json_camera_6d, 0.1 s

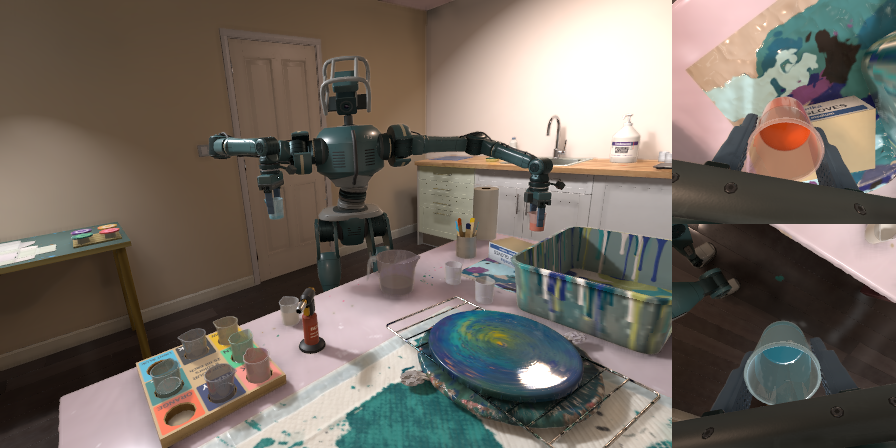R -211 -54 1198, 7 96 27, -21 28 -94, 55. L 763 -10 1326, 7 97 25, -14 26 -96, 55. Base. Camera 539, -7 -96 -26
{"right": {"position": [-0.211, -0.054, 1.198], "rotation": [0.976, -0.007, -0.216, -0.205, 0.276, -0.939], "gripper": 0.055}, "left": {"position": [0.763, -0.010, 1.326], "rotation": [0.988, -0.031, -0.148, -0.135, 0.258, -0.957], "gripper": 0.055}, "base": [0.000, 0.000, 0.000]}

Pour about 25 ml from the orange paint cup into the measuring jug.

{"right": {"position": [-0.212, -0.054, 1.198], "rotation": [0.976, -0.007, -0.216, -0.205, 0.276, -0.939], "gripper": 0.048}, "left": {"position": [0.742, -0.044, 1.310], "rotation": [0.982, -0.019, -0.190, -0.178, 0.259, -0.949], "gripper": 0.049}, "base": [0.000, 0.000, 0.000]}
